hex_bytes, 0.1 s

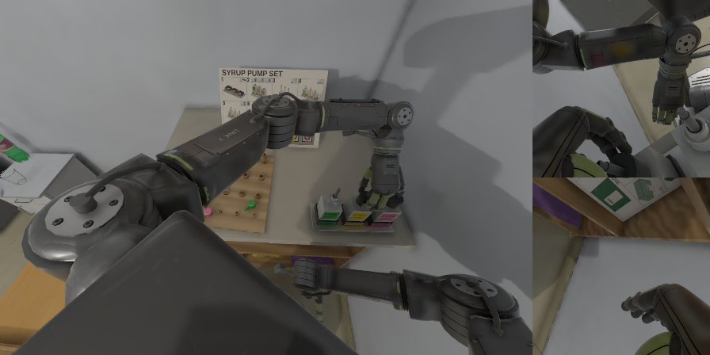R 193 731 52, 23 75 -62, 59 40 70, 96, tips 15 -12 123, 21 106 124, 4 106 125, -13 107 122, -28 104 102. L 283 481 287, 0 100 -1, 2 1 100, 36, tips 19 -21 124, 24 -71 125, 6 -71 126, -10 -43 56, -22 -41 51. Base. Head 37 53. Camera 1417, 0 80 60, 100 0 0

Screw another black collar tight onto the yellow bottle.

8008008008008008000008008008008008008008008008008008008008008008007FF7FE7AC8008008006F97F18278007FF7D68008007CF80080180F81B7FD806813800800800800800
